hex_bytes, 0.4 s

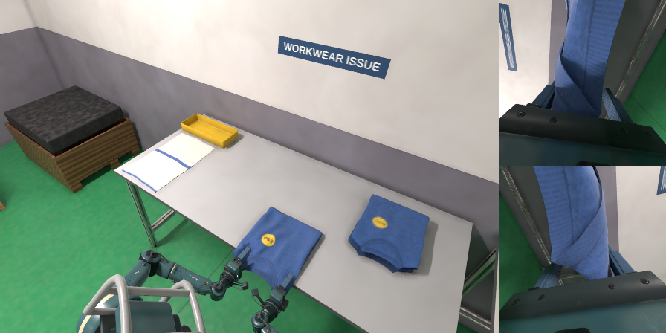R 166 1149 583, 60 8 80, 5 -100 6, 76. L -8 1151 711, 58 6 82, -4 100 -4, 77. Base. Camera 1923, 0 66 75, 100 0 0

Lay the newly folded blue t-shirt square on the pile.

7FA7DA7858008008004E47FC82B78A8008008004F0800800800
